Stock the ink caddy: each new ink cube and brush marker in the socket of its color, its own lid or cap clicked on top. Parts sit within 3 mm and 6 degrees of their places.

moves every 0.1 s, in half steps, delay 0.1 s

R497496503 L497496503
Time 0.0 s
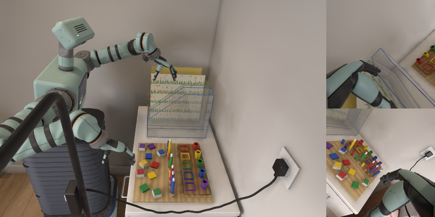C532 R468648391500600500600500509081t513490603i520589604m505590605e377617361 L508615499500600500400500491081t513510603i518411604m503410605e465598564

hold
Ri501500500
Rm501500500
Ri502500500m502500500
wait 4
Ri500499500 L500496503
Rt500506501i500491501m500494500 L511484514
Rt500511501i500486501m500488500 L525470529
Rt500512501i500487501m500488500 L538458541
Rt500512500i500488500m500488500 L546450547
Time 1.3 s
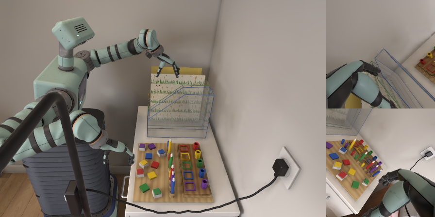C532 R468648391500600500600500509066t513499605i520576606m505579605e377617361 L514610504500600500400500491081t513510603i518411604m503410605e465597565

Rt500511500i500489500m500488500 L549448550
Rt500512500i500490500m500488500 L547450549
Rt500512500i500490500m500488500 L538460539
Rt500511500i500494500m500495500 L525470529
Rt500503500i500496500m500495500 L513482516
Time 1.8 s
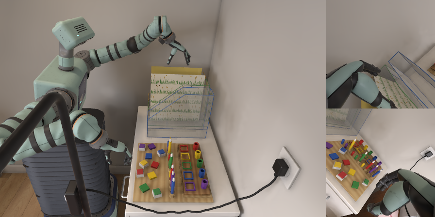C532 R468648391500600500600500509033t513516605i520560606m505563605e377617361 L526599515499600500400499491081t513510603i518411604m503410605e464594563

Rt500503500m500496500 L501492507
Rt500503499i500497499m500497499
Rt501513497i499493498m500494498
Rt500503500i500498500m500498500
Rt500498501i500502501m500500501
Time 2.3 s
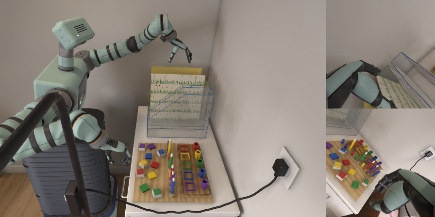C532 R468648391500600500600500509018t513525603i519555604m505557604e377617361 L526598516500600500400500491081t513510603i518411604m503410605e464594563

Rm500502501 L496496501
R496494501 L494494503
hold
R497494503
hold
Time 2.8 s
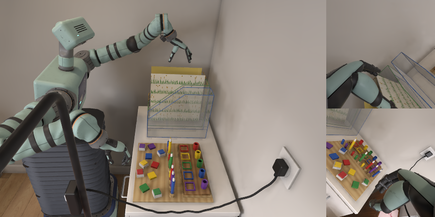C532 R467647391500600500600500509025t513520605i520558606m505558605e377617361 L526598516500600500400500491081t513510603i518411604m503410605e464594563

hold
B502499496
B508498486
B513496475
B513496475
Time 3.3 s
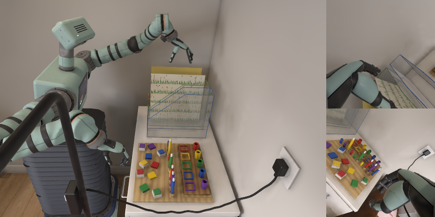C532 R466647387500600500600500505025t513520605i520558606m505558605e375617361 L529597509500600500400500495081t513510603i518411604m503410605e470594559

B508498486
hold
hold
hold
hold
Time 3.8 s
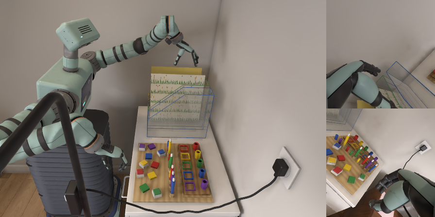C532 R465647385500600500600500503025t513520605i520558606m505558605e373617361 L532597505500600500400500497081t513510603i518411604m503410605e474594557

hold
hold
hold
hold
hold
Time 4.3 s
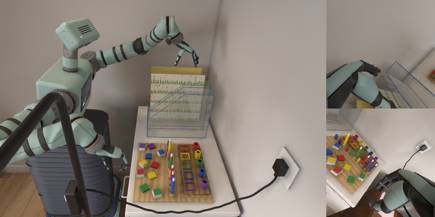C532 R466647384500600500600500503025t513520605i520558606m505558605e373617361 L533598505500600500400500497081t513510603i518411604m503410605e474594557

hold
R499486501e503492497 L496486501e494482500
R497470500e501480496 L494468500e484456501
R494454503500500497500e501468496 L491452503500500497500e479442498
R494448503e504462493 L490446504e480442494
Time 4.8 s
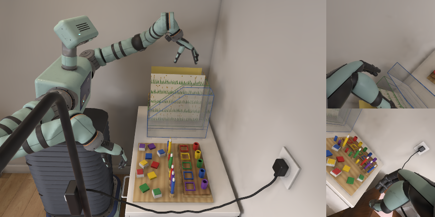C532 R466642384501600500600499503025t513520605i520558606m505558605e373613360 L532591505501600500400501497081t513510603i518411604m503410605e470585557

R496450501e507458493 L496450504e482448490
R499456501e507456493 L500458503e485452487
R500460503e509458494 L503464503e486456489
R503464503499500501500e509462494 L503468503499500501500e489462489
R501474501e507470496 L503478503e494474491
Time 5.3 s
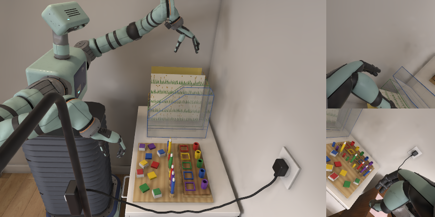C532 R466630384500600500600500503025t513520605i520558606m505558605e374602359 L532580505500600500400500497081t513510603i518411604m503410605e466572554

R500488503e504482496 L500492503500500500500e499486496
R497496503501500501500e504492499
L497500503
hold
hold
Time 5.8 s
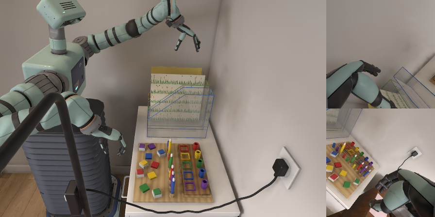C532 R466629384499600500600501503025t513520605i520558606m505558605e375600358 L533579505500600500400500497081t513510603i518411604m503410605e466570555

hold
R497496500
R499502496501504499500e506512500
R503508492501508499500e506532497
R507512490504510499500e511542497
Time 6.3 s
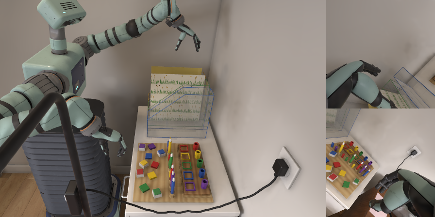C532 R466630383500600501600500500025t513520605i520558606m505558605e375603358 L532579505500600500400500497081t513510603i518411604m503410605e466570555

R511520489507512499500e518550499 Le500498497
R518526493508512500500e528562500
R528532500508512500500e542574503
R538536513508510500500e558576508
R548536529508506503500e569574511
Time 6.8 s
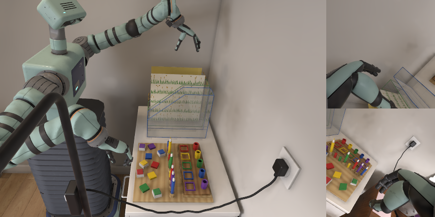C532 R474639382500600509599501489025t513520605i520558606m505558605e385621359 L532579505500600500400500497081t513510603i518411604m503410605e466570555

R557534545508504503500e585574518
R566526562506500500500e594568525
R570516577503496500500e607558532
R571506590499492499500e614544540
R568494596494490497500e614528545
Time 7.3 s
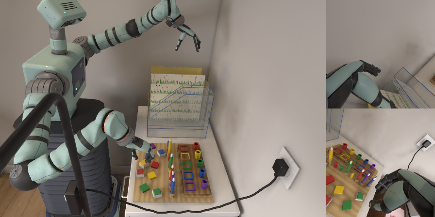C532 R492647400497599513599504491025t513520605i520558606m505559605e412637366 L533579505500600500400500497081t513510603i518411604m503410605e466570555

R562482596492488494500e607516549
R553474591490488493500e597504548
R541470583489490491500e583494545
R532470570489492491500e569490539
R522474554492492494500e551490532
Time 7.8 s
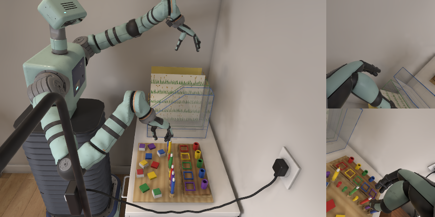C532 R507641423502600503600498500025t513520605i520558606m505559605e437637378 L533579505500600500400500497081t513510603i518411604m503410605e465570555

R512482536494494494500
R505488517
hold
hold
R508518503
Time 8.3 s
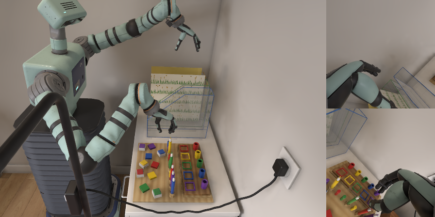C532 R509639427504600500600496503025t513520605i520558606m505559605e441636381 L532579505500600500400500497081t513510603i518411604m503410605e465570555

R520540503
R528554503
R533558502
R524552502
R514538503
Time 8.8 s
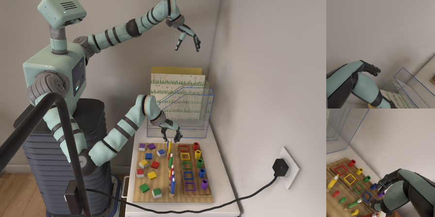C532 R517654428504600500600496503025t513520605i520558606m505559605e440644386 L533579505500600500400500497081t513510603i518411604m503410605e465570555

R504518501
R499504501
hold
hold
R499524501
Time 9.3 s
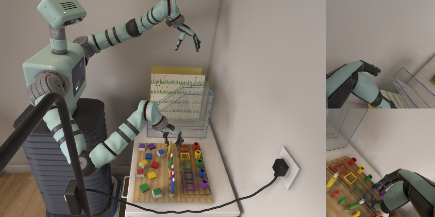C532 R518657428504600500600496503025t513520605i520558606m505559605e439646386 L532579505500600500400500497081t513510603i518411604m503410605e465570555

R499556501
R499572501
R499576501t500505500i500496500m500497500
R497562503t500507500i500494500m500495500
R496544501i500494500m500495500
